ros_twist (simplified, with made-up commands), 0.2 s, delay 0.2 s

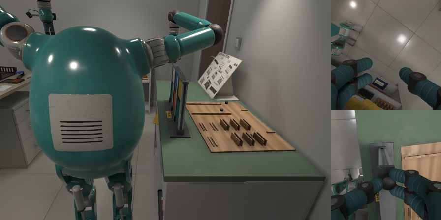R 426 -398 282, 0 -7 -100, -7 -99 7, 6, tips 0 -11 144, 12 13 146, -12 12 145. L 379 268 359, 0 1 -100, 89 45 0, 35, tips 0 27 145, 12 -26 147, -12 -26 147. Base. Camera -779 -149 482, 90 -16 -40, -15 -99 6

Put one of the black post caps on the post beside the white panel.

right_twist: {linear: {x: 0.000, y: 0.000, z: 0.003}, angular: {x: 0.00, y: 0.00, z: 0.00}}
right_gripper: {position: 0.000}
right_thumb: {thumb_x: 0.000, thumb_y: -0.110, thumb_z: 0.055}
right_index: {index_x: 0.000, index_y: 0.105, index_z: 0.045}
right_middle: {middle_x: 0.000, middle_y: 0.090, middle_z: 0.040}
left_twist: {linear: {x: 0.000, y: 0.000, z: 0.000}, angular: {x: 0.00, y: 0.00, z: 0.00}}
left_gripper: {position: 0.036}
left_thumb: {thumb_x: 0.000, thumb_y: 0.000, thumb_z: 0.000}
left_index: {index_x: 0.000, index_y: 0.000, index_z: 0.000}
left_middle: {middle_x: 0.000, middle_y: 0.000, middle_z: 0.000}
cmd_vel: {linear: {x: 0.000, y: 0.000}, angular: {z: 0.00}}
